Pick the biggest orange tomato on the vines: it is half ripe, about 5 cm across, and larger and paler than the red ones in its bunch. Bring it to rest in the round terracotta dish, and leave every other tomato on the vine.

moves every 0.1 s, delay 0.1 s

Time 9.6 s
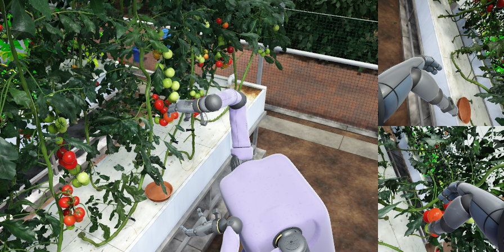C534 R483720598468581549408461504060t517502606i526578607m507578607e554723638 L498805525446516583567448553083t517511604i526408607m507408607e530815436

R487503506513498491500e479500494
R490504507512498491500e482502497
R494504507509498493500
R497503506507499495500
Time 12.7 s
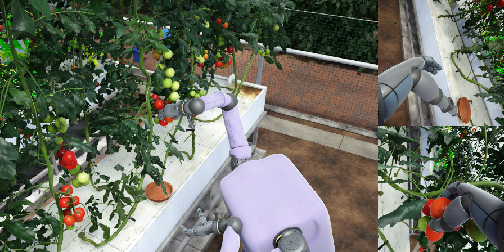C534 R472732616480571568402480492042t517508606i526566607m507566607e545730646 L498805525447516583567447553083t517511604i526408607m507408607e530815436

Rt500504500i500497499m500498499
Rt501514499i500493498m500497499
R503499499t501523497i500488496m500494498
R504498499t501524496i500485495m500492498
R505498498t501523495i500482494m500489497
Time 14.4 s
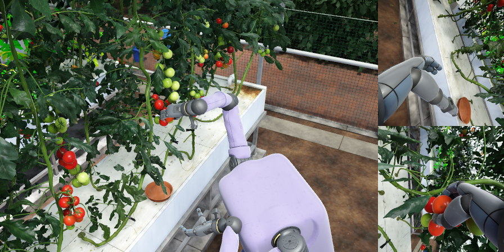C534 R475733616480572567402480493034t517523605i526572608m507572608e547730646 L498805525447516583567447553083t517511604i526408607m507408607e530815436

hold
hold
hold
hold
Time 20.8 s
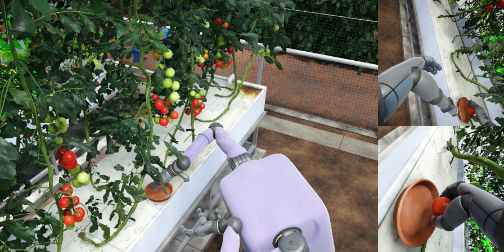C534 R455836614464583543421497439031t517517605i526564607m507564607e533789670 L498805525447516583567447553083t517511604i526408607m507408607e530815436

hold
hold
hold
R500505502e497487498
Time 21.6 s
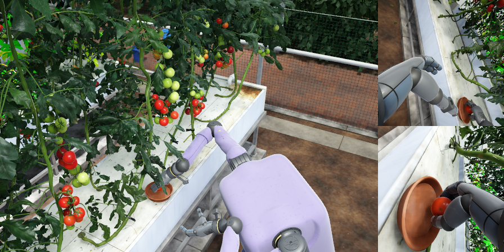C534 R453841615464583543420497439031t517517605i526564607m507564607e531785669 L498805525446516583567447553083t517511604i526408607m507408607e530815436

R502506501
R502504500
R502502500
R502500500
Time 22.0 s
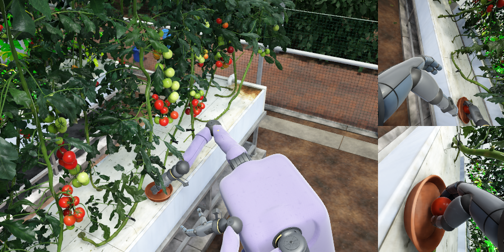C534 R453845615464583543420497439031t517517605i526564607m507564607e530783668 L498805525447516583567447553083t517511604i526408607m507408607e530815436

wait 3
Rt503521495i500485496m500493499
hold
R502499500
hold
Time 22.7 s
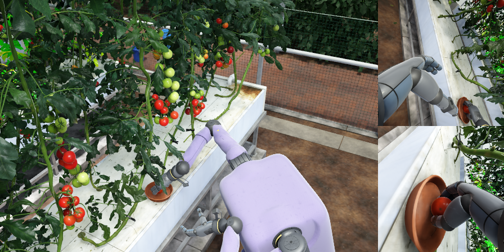C534 R453845615464583543421497439031t517517605i526564607m507564607e529783668 L498805525447516583567447553083t517511604i526408607m507408607e530815436

R502499501
hold
Rt502516497i500488497m500494499
Rt501505499i500496499m500498499
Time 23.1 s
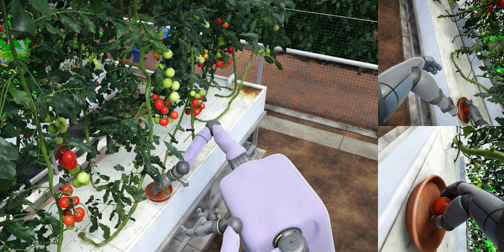C534 R453845615464583543421497439031t517517605i526565607m507565607e529783668 L498805525447516583567447553083t517511604i526408607m507408607e530815436

R502498501t500499500i500501500m500501500
Rt500497500i500503500m500503500
R502497501t500496500i500505500m500505500
R501496500t500484500i500517499m500517499
R501494500t500476499i500524498m500523498
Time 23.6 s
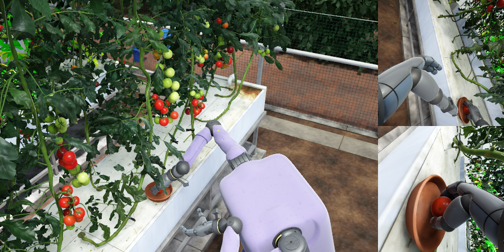C534 R454845615464583543421497439039t517513605i526568607m507568607e530783668 L498805525447516583567447553083t517511604i526408607m507408607e530815436

R502489500t500482500i500517499m500516499
R504483500t500491500i500507499
R506474499500501499500m500500501
R508467499499502498500i500499500m500499500
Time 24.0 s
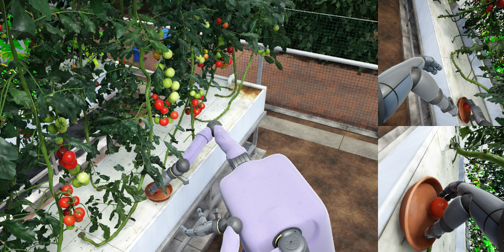C534 R454840615464583543420497440078t517493605i526587606m507587606e531784669 L498805525447516583567447553083t517511604i526408607m507408607e530815436

R511461500498504497500e507521503
R514458502497506496500e502511501
R516459503497506496500e500497500
R515465502497506496500e499487500
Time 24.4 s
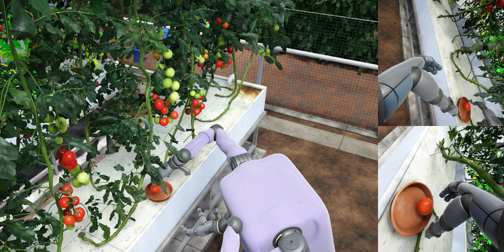C534 R459824615471586542416499445077t517494605i526586606m507586606e534792670 L498805525447516583567448553083t517511604i526408607m507408607e530815436

R512472501498505496500e498482500
R508479501499504497500
R505488501
R503494500
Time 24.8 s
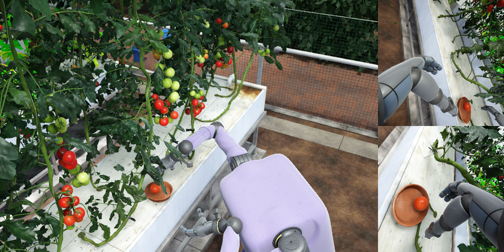C534 R463813615479588541413502451077t517494605i526586606m507586606e534788670 L498805525447516583567447553083t517511604i526408607m507408607e530815436

hold
hold
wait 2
R501499500
hold
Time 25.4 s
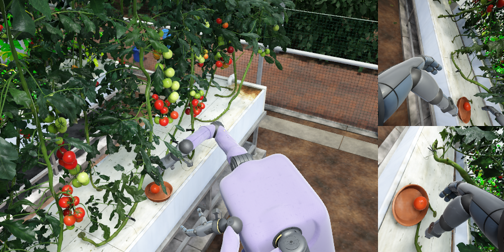C534 R463813615479588541413502451077t517494605i526586606m507586606e534787670 L498805525447516583567447553083t517511604i526408607m507408607e530815436

R501499500
hold
hold
hold
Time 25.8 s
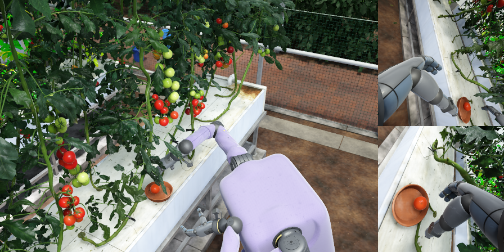C534 R463813615479588542413502451077t517494605i526586606m507586606e534787670 L498805525447516583567447553083t517511604i526408607m507408607e530815436

hold
hold
hold
hold
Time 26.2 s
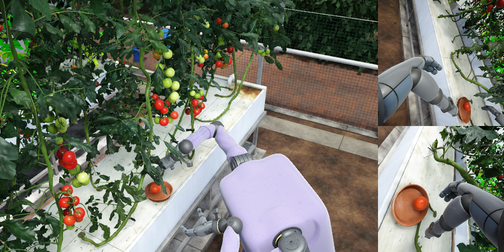C534 R463813615479588542413502451077t517494605i526586606m507586606e534787670 L498805525447516583567447553083t517511604i526408607m507408607e530815436

done
